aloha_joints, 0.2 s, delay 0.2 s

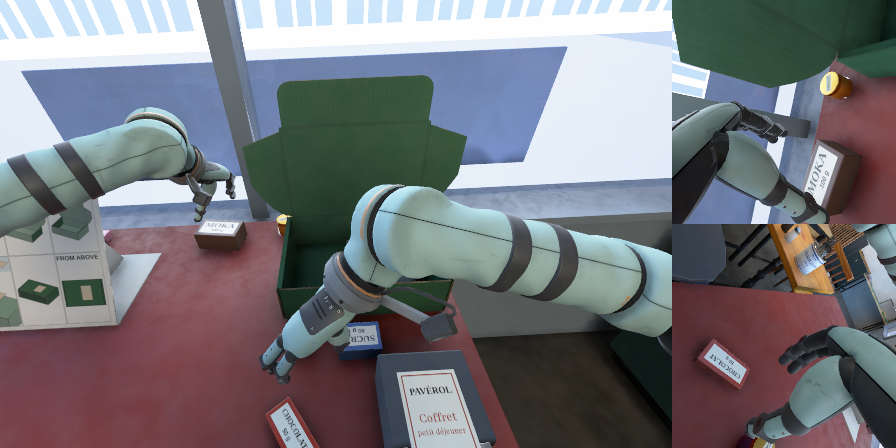R joints 92 35 -58 108 124 -80 -14, 391 78 931, 14 9 -99, -56 83 0, 60, tips 13 3 105, 18 76 106, 3 75 105. L joints 91 74 -66 89 88 -75 40, 667 325 952, 10 31 -94, -95 30 0, 78, tips 13 7 104, 18 -82 106, 4 -86 105. Torso joints 154. Base. Head 8 24. Camera 217 14 1277, 78 13 -62, 13 -99 -3
[1.587, 1.284, -1.157, 1.554, 1.531, -1.312, 0.690, 0.97, 0.013, 0.007, 0.104, 0.018, -0.082, 0.106, 0.004, -0.086, 0.105, 1.606, 0.607, -1.014, 1.890, 2.156, -1.401, -0.249, 0.74, 0.013, 0.003, 0.105, 0.018, 0.076, 0.106, 0.003, 0.075, 0.105, 0.154, 0.000, 0.000, 0.000, 0.139, 0.419]

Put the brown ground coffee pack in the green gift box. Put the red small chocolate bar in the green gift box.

[1.577, 1.173, -1.209, 1.321, 1.430, -1.314, 0.811, 0.98, 0.013, 0.007, 0.104, 0.018, -0.085, 0.105, 0.004, -0.086, 0.105, 1.554, 0.508, -1.062, 1.898, 2.084, -1.385, -0.317, 0.74, 0.013, 0.003, 0.105, 0.018, 0.076, 0.106, 0.003, 0.076, 0.106, 0.154, 0.000, 0.000, 0.000, 0.139, 0.420]
